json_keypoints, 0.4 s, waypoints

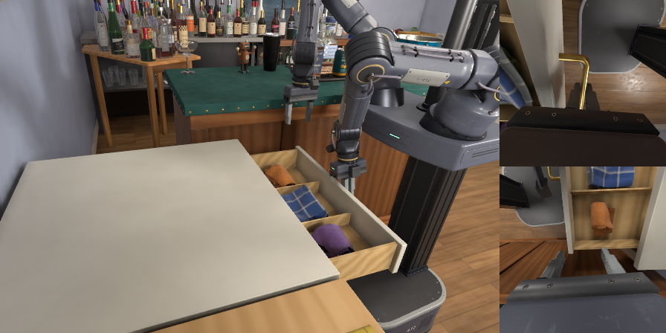R 321 -242 887, 0 3 -100, 100 -2 0, 70. L 245 -2 697, -7 21 -97, -99 6 9, 10. Base. Camera 941 679 1301, -37 -79 -49, -91 41 4
{"right": {"points": [321.3, -245.7, 1006.7, 276.1, -241.0, 886.8, 365.9, -242.3, 886.6]}, "left": {"points": [253.2, -27.8, 814.1, 229.8, -1.5, 698.5, 259.3, -3.2, 695.9]}, "base": [0.0, 0.0, 0.000]}

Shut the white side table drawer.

{"right": {"points": [322.2, -245.5, 1006.4, 276.8, -240.8, 886.7, 366.6, -242.2, 886.2]}, "left": {"points": [368.3, -34.0, 809.6, 396.0, -11.5, 694.6, 415.0, -14.1, 700.4]}, "base": [0.2, -0.1, 0.000]}
